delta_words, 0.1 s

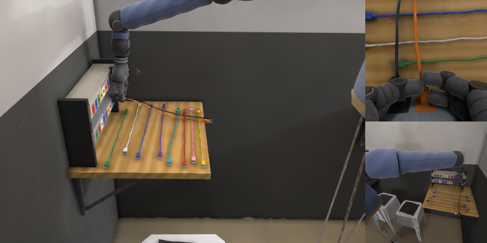R -280 602 1345, -9 100 1, -13 0 -99, 0, tips 0 -15 159, 15 2 159, -15 14 161. Base. Camera 1557, 0 47 88, 100 -1 0

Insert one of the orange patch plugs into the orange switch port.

R left 3 up 1 near 3 ccw 2 tipright 1 close 1t500520487i500486491m500483490 B500500500
